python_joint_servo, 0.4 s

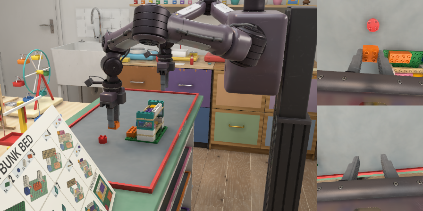R joints 124 49 -126 119 -71 14 -23, 421 -219 127, 0 0 -100, -2 -100 0, 44. L joints 109 36 -118 95 -72 13 -37, 513 193 94, 0 0 -100, -7 -100 0, 30. Torso joints 686. Base. Camera 84 1235 530, 23 -92 -32, -97 -24 0
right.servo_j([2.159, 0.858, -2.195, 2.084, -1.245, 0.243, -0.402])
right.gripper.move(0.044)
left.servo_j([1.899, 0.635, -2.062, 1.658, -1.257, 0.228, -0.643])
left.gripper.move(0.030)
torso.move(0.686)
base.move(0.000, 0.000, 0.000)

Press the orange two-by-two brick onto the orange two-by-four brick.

right.servo_j([2.156, 0.910, -2.230, 2.073, -1.246, 0.212, -0.467])
left.servo_j([1.849, 0.546, -2.008, 1.756, -1.241, 0.180, -0.408])
left.gripper.move(0.020)
